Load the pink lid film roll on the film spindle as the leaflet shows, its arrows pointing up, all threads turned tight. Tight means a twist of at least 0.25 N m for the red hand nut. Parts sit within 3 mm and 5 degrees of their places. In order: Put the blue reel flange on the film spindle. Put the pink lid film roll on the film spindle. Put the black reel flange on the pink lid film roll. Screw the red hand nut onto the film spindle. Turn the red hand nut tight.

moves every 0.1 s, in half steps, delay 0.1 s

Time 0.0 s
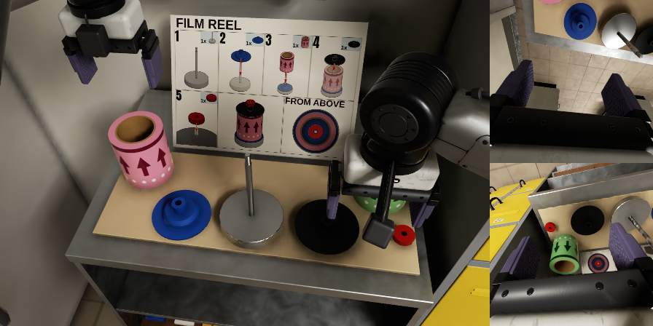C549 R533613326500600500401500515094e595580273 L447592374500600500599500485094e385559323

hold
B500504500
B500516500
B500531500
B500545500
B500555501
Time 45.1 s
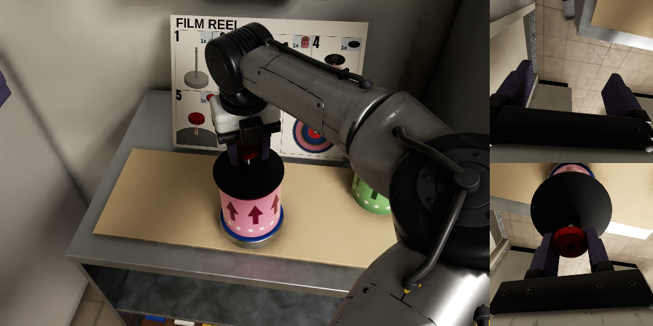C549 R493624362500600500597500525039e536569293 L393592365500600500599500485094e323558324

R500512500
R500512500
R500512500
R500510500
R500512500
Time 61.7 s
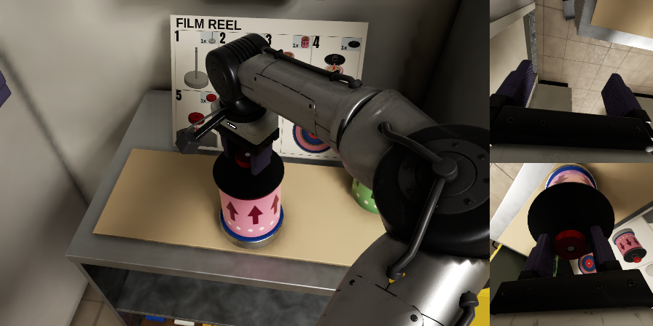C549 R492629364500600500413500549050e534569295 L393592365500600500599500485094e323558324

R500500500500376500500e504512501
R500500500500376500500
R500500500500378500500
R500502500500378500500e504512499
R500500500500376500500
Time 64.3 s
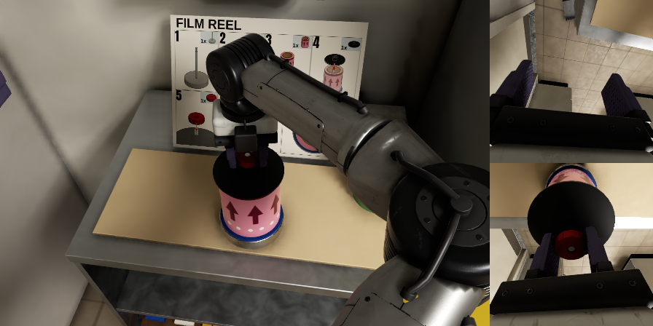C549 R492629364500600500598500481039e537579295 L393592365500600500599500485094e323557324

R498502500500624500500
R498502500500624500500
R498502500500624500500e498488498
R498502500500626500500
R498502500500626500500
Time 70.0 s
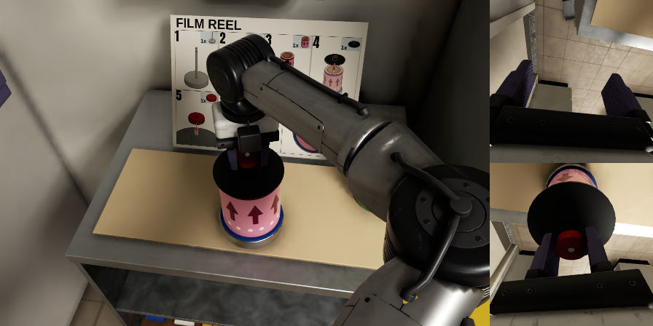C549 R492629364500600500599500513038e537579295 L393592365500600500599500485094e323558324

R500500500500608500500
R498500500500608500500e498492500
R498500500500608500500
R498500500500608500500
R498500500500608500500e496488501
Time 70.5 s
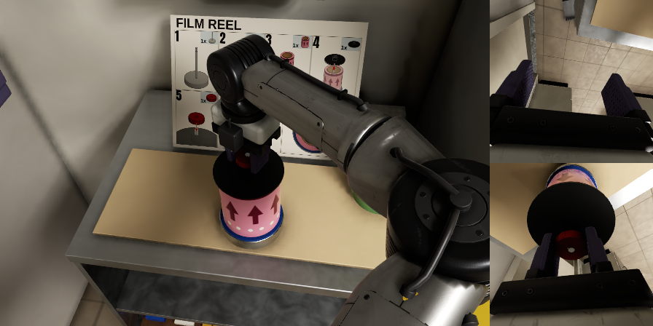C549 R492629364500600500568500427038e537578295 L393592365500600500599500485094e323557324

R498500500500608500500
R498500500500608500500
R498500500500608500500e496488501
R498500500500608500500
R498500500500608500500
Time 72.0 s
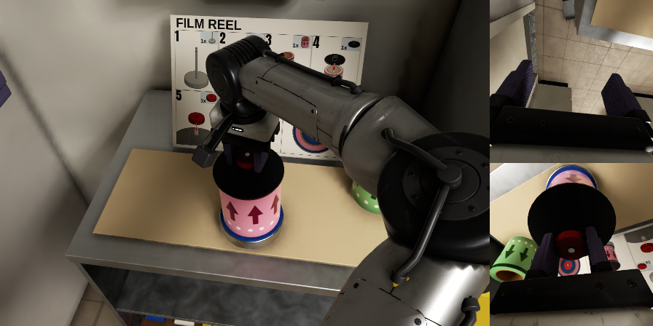C549 R492629364500600500415500553038e534569295 L393592365500600500599500485094e323558324

R500500502500562500500
R500500502500556500500
R500500502500536500500
R500500502500516500500
hold
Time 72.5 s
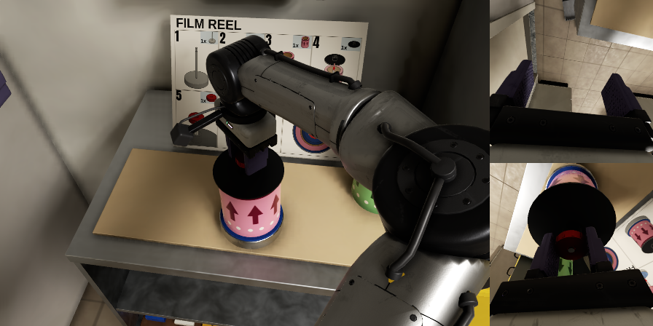C549 R492629364500600500445501583038e533568295 L393592365500600500599500485094e323558324

hold
R498500500500504500518
hold
hold
hold
hold
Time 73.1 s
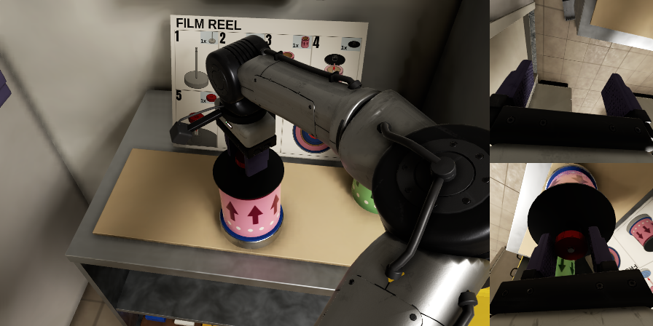C549 R492629364500600500446500584054e533568295 L392592365500600500599500485094e323558324

R502500500
R502494500500500500514
R505466493e503478490
R510436482500500500529
R527428452
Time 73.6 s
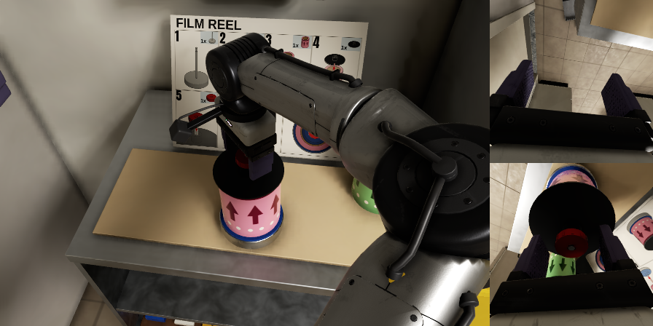C549 R493625363500600500446500584074e534564293 L392592365500600500599500485094e323557324

R545444421500500500500
R555462405
R552474410e560492415
R539482432
R526488454
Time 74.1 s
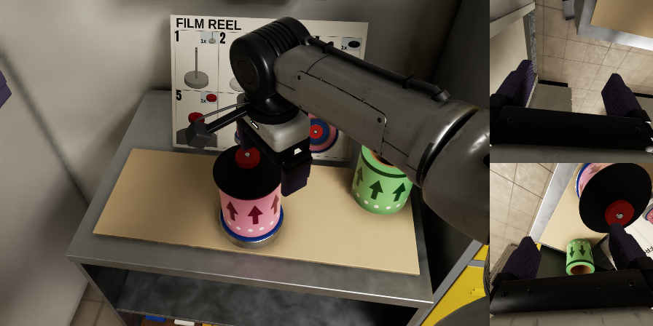C549 R504613343500600500447500585094e549560273 L393592365500600500599500485094e323557324

R513496476
hold
hold
R500500500
hold
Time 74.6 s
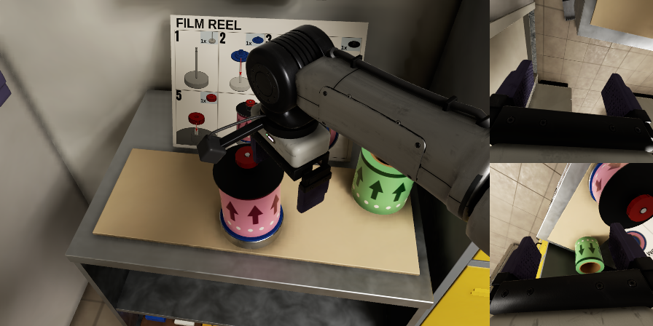C549 R507612339500600500447500584094e551561270 L393592365500600500599500485094e323557324

hold
hold
hold
hold
hold
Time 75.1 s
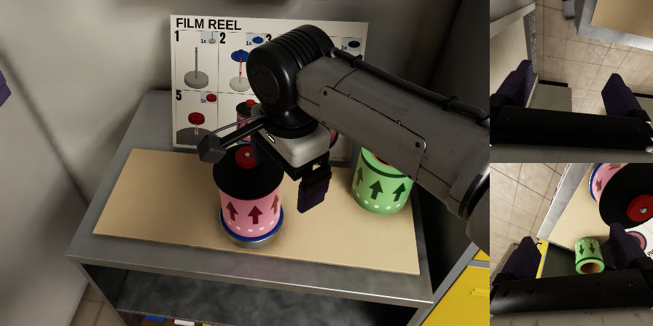C549 R507612339500600500447500584094e551561270 L393592365500600500599500485094e323557324

done
